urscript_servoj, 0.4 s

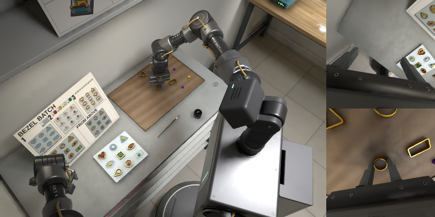R joints 82 61 -121 89 -52 -3 -3, 441 -511 25, 0 0 -100, -86 -50 0, 34. L joints 100 17 -117 78 -68 14 151, 602 193 190, 0 0 -100, 0 -100 0, 110. Torso joints 865. Base. Camera 223 358 1267, 11 -51 -86, -96 -27 4
servoj([1.4262, 1.0733, -2.1039, 1.5569, -0.9067, -0.0610, -0.0471]) # right
rq_move(177) # right
servoj([1.7417, 0.3045, -2.0412, 1.3570, -1.1931, 0.2472, 2.6317]) # left
rq_move(0) # left
set_torso([0.865])
set_base([0.000, 0.000, 0.0000])

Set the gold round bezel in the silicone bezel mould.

servoj([1.5143, 1.0233, -2.0775, 1.6843, -1.0193, -0.0902, 0.1150]) # right
rq_move(188) # right
servoj([1.7334, 0.3029, -2.0450, 1.3479, -1.1868, 0.2453, 2.6260]) # left
set_torso([0.869])
set_base([0.000, 0.000, -0.0002])
